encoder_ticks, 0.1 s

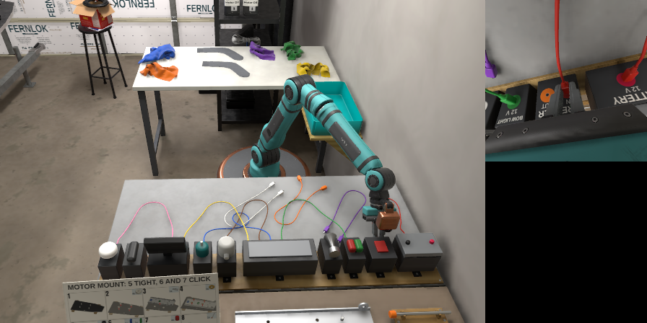R joints -33 20 85 -19 46 35, 844 442 57, 54 7 -84, -13 99 0, 13. Camera 1807 1 1209, -76 -6 -65, -9 100 1
1675,2271,3018,1832,2569,2446,13

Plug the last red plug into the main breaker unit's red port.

1675,2269,3022,1830,2564,2448,0
